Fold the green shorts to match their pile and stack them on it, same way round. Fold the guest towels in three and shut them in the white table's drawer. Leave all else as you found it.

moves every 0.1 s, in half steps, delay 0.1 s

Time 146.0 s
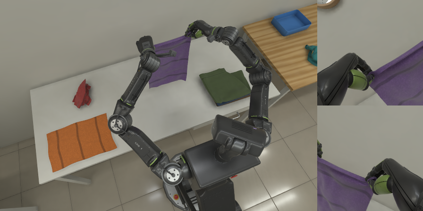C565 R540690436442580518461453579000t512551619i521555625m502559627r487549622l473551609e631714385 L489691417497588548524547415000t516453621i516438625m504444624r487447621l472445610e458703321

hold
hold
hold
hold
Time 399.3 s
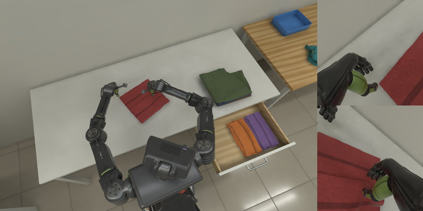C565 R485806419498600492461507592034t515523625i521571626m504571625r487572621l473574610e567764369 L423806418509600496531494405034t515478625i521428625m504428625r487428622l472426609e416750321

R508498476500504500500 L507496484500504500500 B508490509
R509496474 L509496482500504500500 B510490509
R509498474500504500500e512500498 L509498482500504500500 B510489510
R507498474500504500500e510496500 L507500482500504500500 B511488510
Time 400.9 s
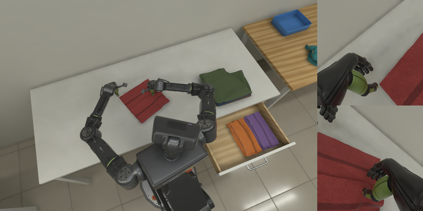C565 R485806420497600492461507592034t515523625i521571626m504571625r487572621l473574610e573766394 L423806419509600496531494405034t515478625i521428625m504428625r487428622l472426609e408752322

hold
hold
hold
R500498498
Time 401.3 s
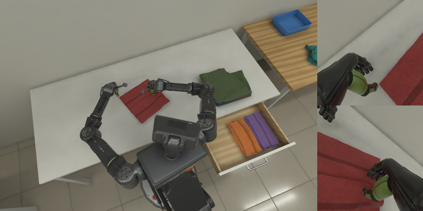C565 R485806420497600492461507592034t515523625i521571626m504571625r487572621l473574610e573766394 L423806418509600496531494405034t515478625i521428625m504428625r487428622l472426609e408752322

hold
hold
R502492498502496502500t500501500i500499500m500499500r500498500l500499500
R502488500504490501500 L502498498500498500500
R502482502507482503500 L503498495
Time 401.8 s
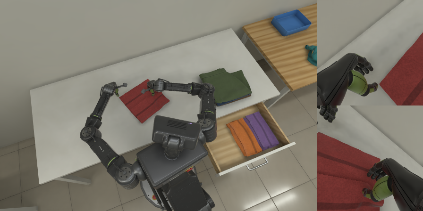C565 R485806420497600492460506592033t515523625i521571626m504571625r487572621l473573610e574766394 L423806418509600496531493405034t515478625i521428625m504428625r487428622l472426609e408752322

R502476502509476502500 L503498495500498500500
R505474503511474504500 L503498495500496500500
R507474503511472504500
R509476502511470504500 L506498497500496500500
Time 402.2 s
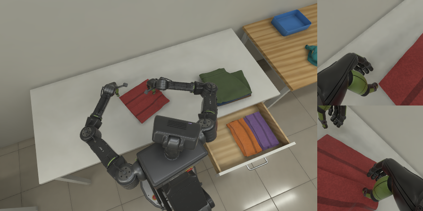C565 R486802421497600498446500584032t515523625i521570626m504570625r487570621l473573610e578764394 L423806418509600496533493406034t515478625i521428625m504428625r487428622l472426609e408752322

R509478502511470506500 L506498497
R511484502511472506500 L506496497500496500500
R510490500511472506500 L503496495
R512492500507470507500 L505498495500496500500
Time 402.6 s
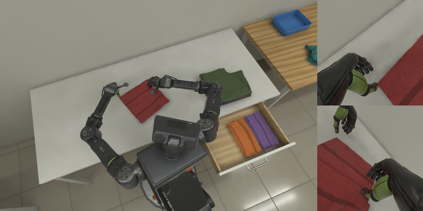C565 R488798422493600505429492570032t515523625i521570626m504570625r487570621l473573610e585761393 L424806418509599496536493407034t515478625i521428625m504428625r487428622l472426609e408752322

R514494501504470509500 L503498495500496500500
R517496505504472511500 L505498495500496500500
R519496505505472513500 L505498495500494500500
R519496503505472513500 L505498495500494500500
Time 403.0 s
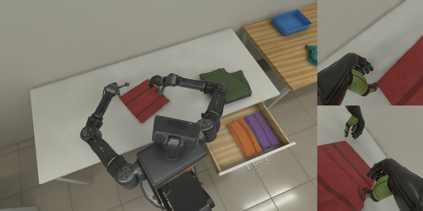C565 R490797423486599507416484552032t515524625i521570626m504570625r487570621l473573610e592759390 L425806417509599496538493408034t515478625i521428625m504428625r487428622l472426609e408752322

R519496505504472511500 L506498497502496500500
R521496504504472511500 L506500497500496500500
R521498504504472511500 L503500495500494500500
R521498504504472511500 L503498495500494500500
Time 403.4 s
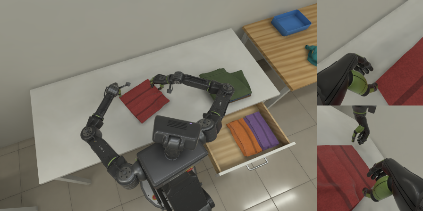C565 R494797424476597506409476533032t515524625i521570626m504570625r487570621l473573610e599757387 L427806417510600497542493409034t515478625i521428625m504428625r487428622l472426609e409752323

R521498504504472511500 L505498495500496500500
R519498503504470509500 L505500495500496500500
R517498503506470509500 L505500495500494500500
R514498501504470511500e494512499 L505498495500494500500
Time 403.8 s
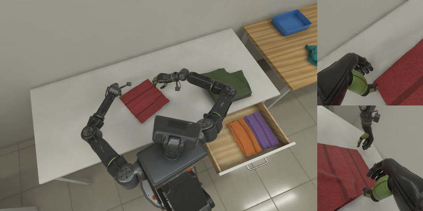C565 R499797425467595502406467512032t515523625i521570626m504570625r487570621l473573610e602758385 L428806417509600497545493411034t515478625i521428625m504428625r487428622l472426609e409752323

R514500501502470510500 L506498497500496500500
R514502499500470510500 L506498497500496500500
R512508498498470509500 L506500497500494500500
R512512498498470509500 L505498495500492500500
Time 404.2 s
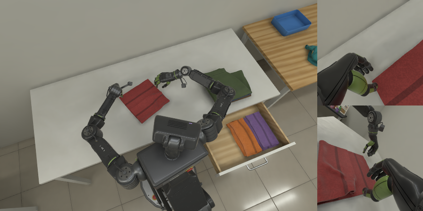C565 R502797425460592495409460490032t515524625i521570626m504570625r487570621l473573610e600761385 L429807416510600498549493413034t515478625i521428625m504428625r487428622l472426609e410752323

R512514498498470511500 L503498495500492500500
R511518496498470509500 L503498495502494500500
R511518496498470509500 L506500497502494500500
R509518494498472509500 L504500497500494500500
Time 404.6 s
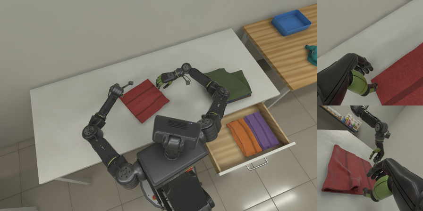C565 R504800425456588484417453471032t515524625i521570626m504570625r487570621l473573610e594766387 L430807416510600498553494416034t515478625i521428625m504428625r487428622l472426609e410752324

R509518494498474509500 L504498497500496500500
R507514495499480506500 L503498495500496500500
R503508495499486504500
L502498498500498500500
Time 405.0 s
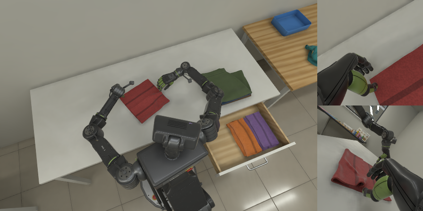C565 R506804424454585474427447457032t515524625i521570626m504570625r487570621l473573610e586769389 L431807416510600499556494418034t515478625i521428625m504428625r487428622l472426609e411753324

hold
hold
hold
R500490498501504496500t500497500i500503500m500503500r500503501l500503500 L505492493500502500500t500502500i500499500m500499500r500498500l500498500
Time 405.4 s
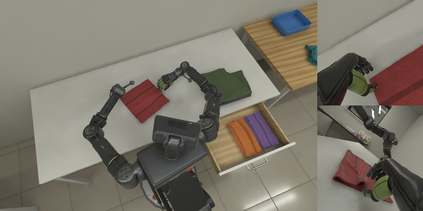C565 R506805424454584472428446456032t515524625i521570626m504570625r487570621l473573610e584770389 L431807416510600499557493418034t515478625i521428625m504428625r487428622l472426609e411753324

R501480496503508493500 L512484488500502502500
R501470494504514491500r500503500 L519478480503502504500i500499500r500499500
R502466491506520489500e546474494 L526474475503504504500
R502468489506524489500 L531476472503506504500
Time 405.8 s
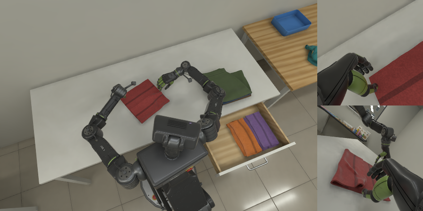C565 R506801423457587477422451460037t515521625i521573626m504573625r487573622l473576610e589768388 L434804414508600500556495417037t515479625i521427625m504427625r487426622l472424609e410752324

R502476487506526487500 L533480469503506504500e493490497
R499484486504526487500 L533486468501506504500e493490495
R499490484502528487500 L531490468501506504500e495494497
R497494482500528488500 L532492466501506506500e495498495
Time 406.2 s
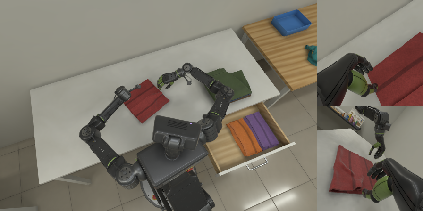C565 R507797422463592488411461475038t515521625i521573626m504573625r487574621l473576610e599762386 L441800407505600501552498415037t515479625i521427625m504427625r487426622l472424609e408750322

R496494480502526489500 L532492464501504506500e495498495
R498494478502526489500 L532492464501504504500
R498494478502528487500 L532492464501506504500
R498494476500528488500 L532494464501506504500
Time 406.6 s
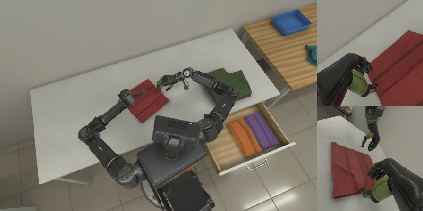C565 R507797418470595496405469494038t515521625i521573626m504573625r487574621l473576610e606757383 L448799400501600502549501413037t515479625i521427625m504427625r487426622l472424609e407750321

R498494476500526490500 L532496464501504504500
R498494476502526487500 L532496462501506506500
R498496476502526487500 L533498459503506506500
R499500474500528490500 L531500460503504504500e502502502
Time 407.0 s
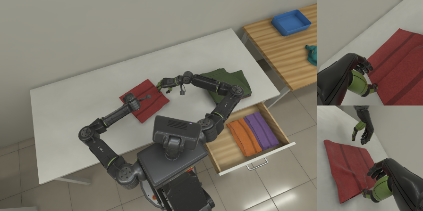C565 R507796414478598503403478513038t515521625i521573626m504573625r487574621l473576610e609752381 L455798393497600504545505411037t515479625i521427625m504427625r487426622l472424609e406750321

R503504473499528492500 L533502459502504502500e503500504
R505508475499528494500 L533506457503504504500
R505516475499528494500 L534512455503504504500
R503520473499528494500 L535516457
